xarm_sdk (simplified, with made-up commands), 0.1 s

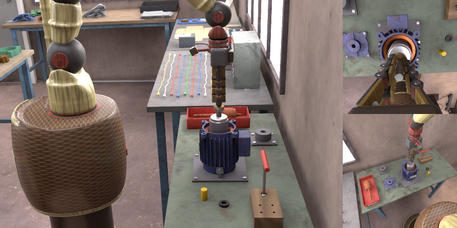R 522 -146 271, 0 0 -100, -26 -97 0, 13. Base. Camera 153 -1464 796, 14 91 -39, 98 -18 -5
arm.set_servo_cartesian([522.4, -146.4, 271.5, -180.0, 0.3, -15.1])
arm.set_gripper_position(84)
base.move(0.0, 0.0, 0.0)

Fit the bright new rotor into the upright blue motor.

arm.set_servo_cartesian([522.7, -146.0, 267.5, -180.0, 0.3, -15.1])
arm.set_gripper_position(3)
base.move(0.2, 0.1, 0.0)
